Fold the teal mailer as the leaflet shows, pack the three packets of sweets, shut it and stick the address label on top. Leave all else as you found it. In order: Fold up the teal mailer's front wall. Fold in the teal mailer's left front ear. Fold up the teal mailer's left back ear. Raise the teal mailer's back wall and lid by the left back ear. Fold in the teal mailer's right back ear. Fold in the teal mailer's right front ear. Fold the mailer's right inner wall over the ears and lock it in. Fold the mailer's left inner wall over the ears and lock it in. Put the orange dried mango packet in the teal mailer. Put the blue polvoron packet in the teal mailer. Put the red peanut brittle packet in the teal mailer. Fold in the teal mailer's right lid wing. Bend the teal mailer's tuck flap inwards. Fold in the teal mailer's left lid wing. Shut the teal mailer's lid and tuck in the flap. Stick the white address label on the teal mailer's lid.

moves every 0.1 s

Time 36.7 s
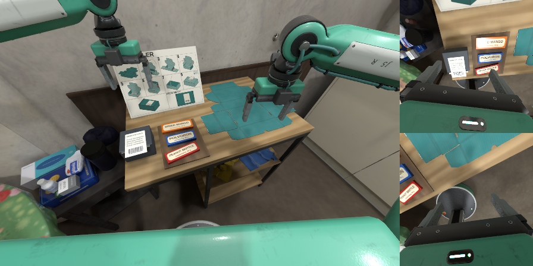C548 R552575331499600500600501506110e638534300 L444559352500600500600500506110e373517293

R500499499 L500499499
R500497499 L500497499
R500493499e499494501 L500493499e501494501
R499487499e499487501 L500487499e500487501
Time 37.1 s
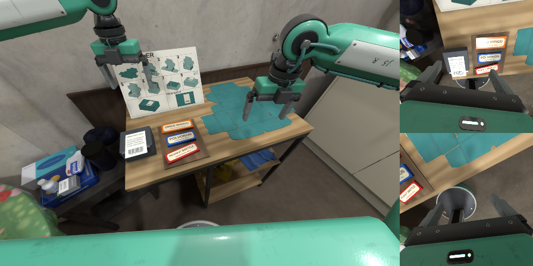C548 R552575331499600500600501506110e638534300 L444559352500600500600500506110e373518293

R499481498e499482502 L500480498e500482501
R500476498e499479501 L499476498e501480501
R500474499e499479501 L499475499e502479501
R500477499e499480501 L500477499e502480502
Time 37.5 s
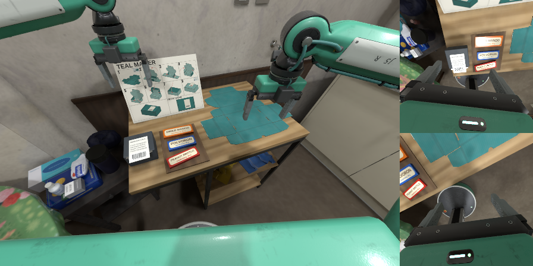C548 R552573331499600500600501506110e638534300 L444557352500600500600500506110e373518293

R500479499e499481501 L500479499e501481502
R500479499e499481501 L500479499e501481502
R500479499e499480501 L500478499e501480502
R500479499e499480501 L500479498e501480502
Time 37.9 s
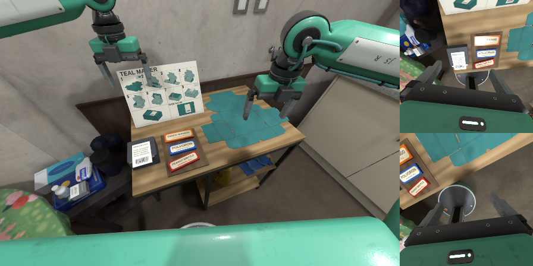C548 R552573331499600500600501506110e637534300 L444557352500600500600500506110e373518293

R500479499e499480501 L500479499e501480502
R500479499e499480501 L500479499e501480502
R499478499e499479501 L500478499e501480502
R499478499e499480501 L500478498e501480501
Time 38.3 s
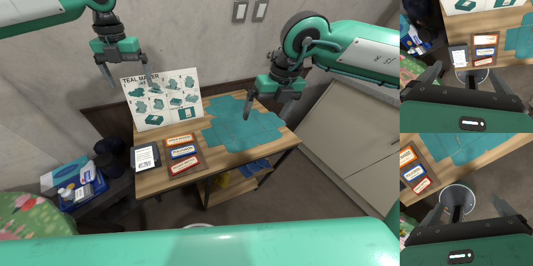C548 R552573331499600500600501506110e637534300 L444557352500600500600500506110e373518293

R500480499e499481501 L500480499e501481501
R500481498e500482501 L500482499e501482502
R500481499e500481501 L500482499e500482502
R500484499e500482501 L499484498e500482502
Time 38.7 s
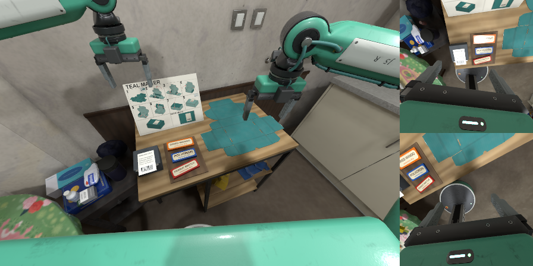C548 R552574331499600500600501506110e637534300 L444558352500600500600500506110e373518293

R500489499e500487501 L499489498e500487501
L500495499
hold
hold
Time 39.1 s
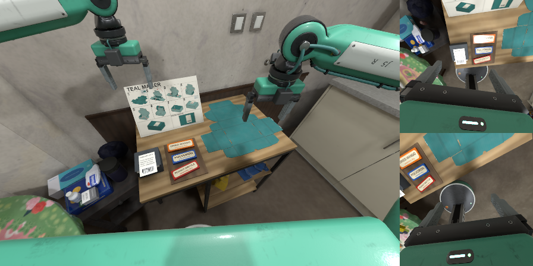C548 R552575331500600500600501506110e638534300 L444559352500600500600500506110e373517293

hold
hold
hold
B501495502
B503487505
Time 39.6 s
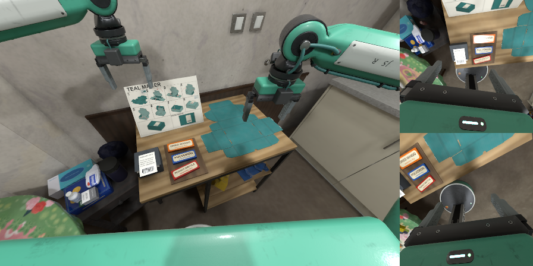C548 R552575331500600500600500506110e638533300 L444559352500600500600500506110e374517293

B505477509
B507469511
B510461514
L503498499 B511455517
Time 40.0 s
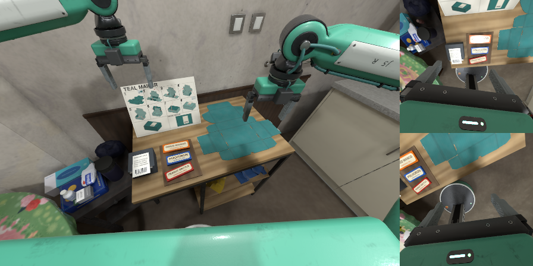C548 R552575332500600500600500506110e638534300 L444559352500600500600500506110e374517293

B513449520
B514443522
B515439524
B516435525
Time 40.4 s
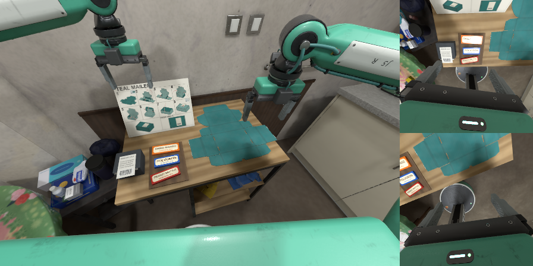C548 R552575331500600500600500506110e638533300 L444559352500600500600500506110e373517293

B517433525
B517433525
B517432526
B516434525
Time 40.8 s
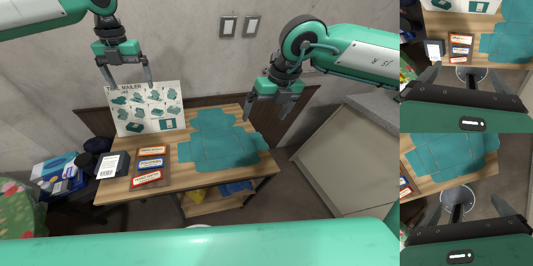C548 R552575331499600500600501506110e637533300 L444559352500600500600500506110e373517293

R499499498 B515437524
B515440523
B514446521
B512451519
